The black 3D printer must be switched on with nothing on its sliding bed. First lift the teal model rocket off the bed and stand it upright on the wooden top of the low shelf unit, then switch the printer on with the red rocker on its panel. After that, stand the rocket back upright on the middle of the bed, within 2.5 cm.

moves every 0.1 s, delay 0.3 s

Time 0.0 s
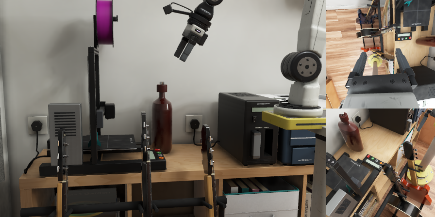C508 R512498488452588506482484597068

hold
R497502502500501499500
R493506506499502499500
R487512513498503498500
R482518519498505496500
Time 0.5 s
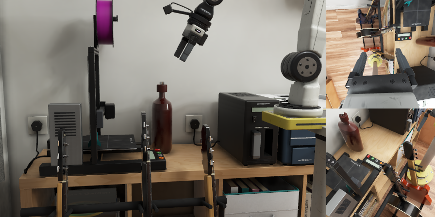C508 R512498488453588506483484597068

R477524525497507495500
R474528529497508495500
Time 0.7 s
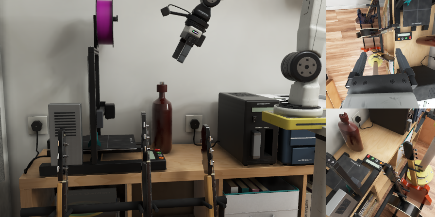C508 R509500490454589506484486598068

R473531532497508496500
R473532533497507497500
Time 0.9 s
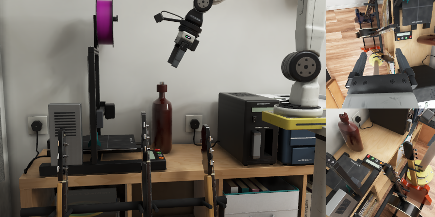C508 R505505495458590506489488599068

R474533533497507498500
R475533533497507498460
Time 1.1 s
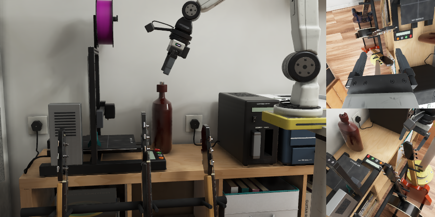C508 R499512502461592506494491599068

R476533533497507499460
R476533533498506500460
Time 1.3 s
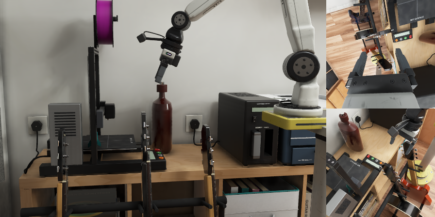C508 R493519509463593506499493600068

R475533533498506500464
R475534533498506501500
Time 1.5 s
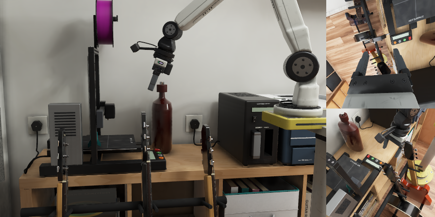C508 R488526516465593505504496600036

R475535532499505502500
R476535532499505503500
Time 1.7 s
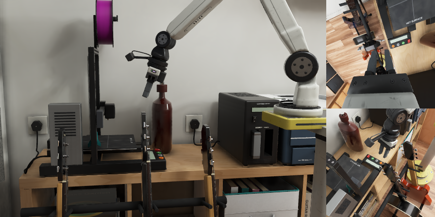C508 R482533523465593506508497600000

R477535531500505503500
R478536531500504503500
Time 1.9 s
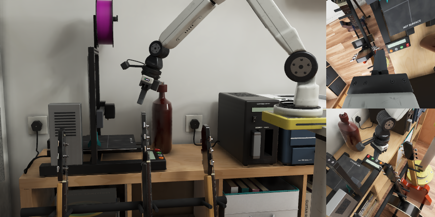C508 R477540530464593506512499599000

R480538529500504504500
R482538527500504504500
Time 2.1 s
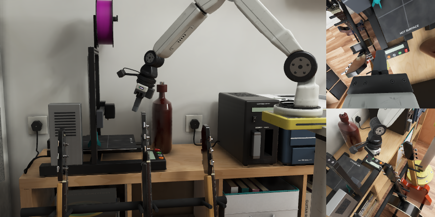C508 R472548537463592507516499599000

R486535522501503503500
R491532516501502502500
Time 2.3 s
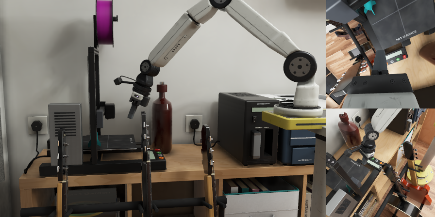C508 R467556543460592507519500598000

R495526511501502502500
R497519506
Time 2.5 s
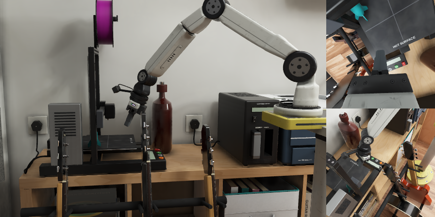C508 R464564548459591509521500598000

R498511502
R500505500
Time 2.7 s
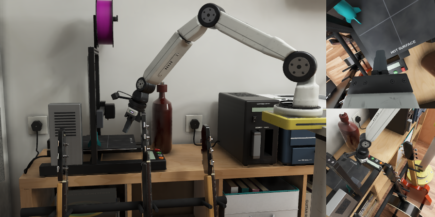C508 R463570551458590510523500597000

hold
hold
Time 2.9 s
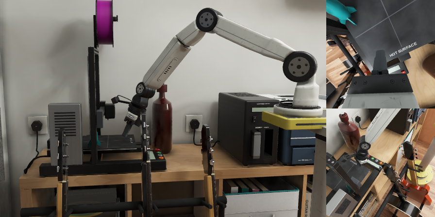C508 R463572551457590510523500597000

R500502500
R500509500
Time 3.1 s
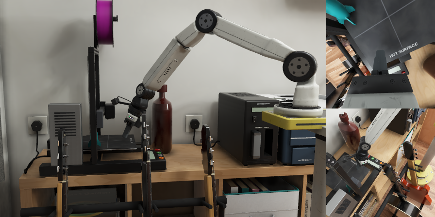C508 R463573551457590510523500597000

R500517500
R500517500
R500513500
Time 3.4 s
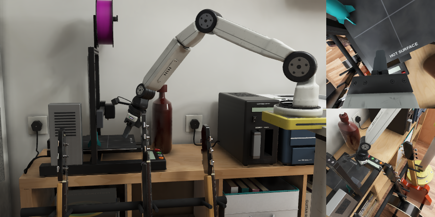C508 R463573551457590510523500597000

R500508500
R501508500
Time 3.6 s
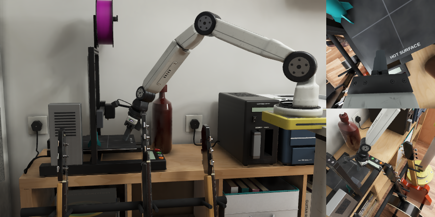C508 R463577551457590510523500597000

R506508500
R512508501
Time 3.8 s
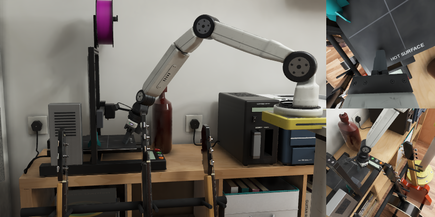C508 R463579551457590510523500597000

R518508502
R521508503
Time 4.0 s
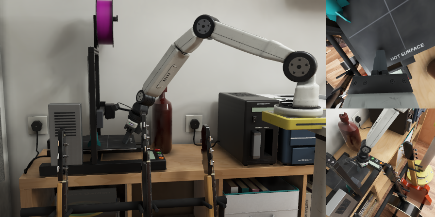C508 R463579551457589510523500597000

R523508503
R524508503
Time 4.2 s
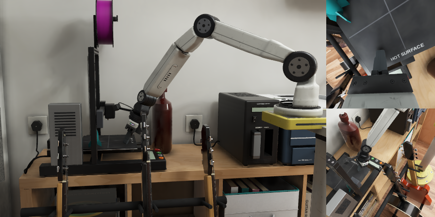C508 R465579552456589511523500597000

R523508503
R523508503
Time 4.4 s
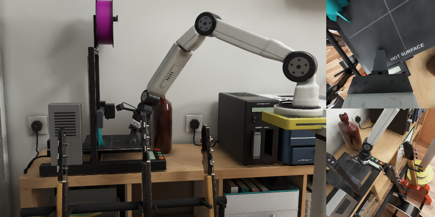C508 R469579552456589510523500597000

R520508503
R517508502
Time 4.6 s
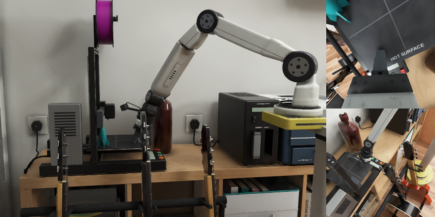C508 R473579553456589510523500597000

R512508501
hold
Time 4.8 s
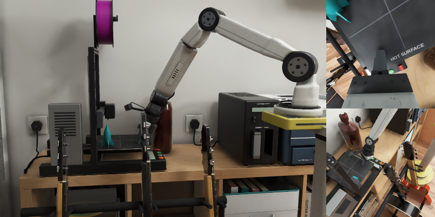C508 R477579553456589510523500597000

hold
R503508500
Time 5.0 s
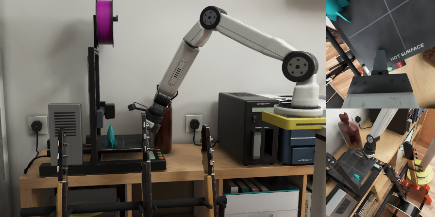C508 R479579554456589510523500597000

hold
hold
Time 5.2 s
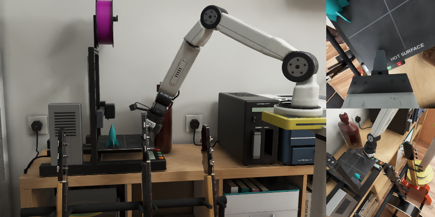C508 R480579554456589510523500597000

R502501499
R499492498499500499500
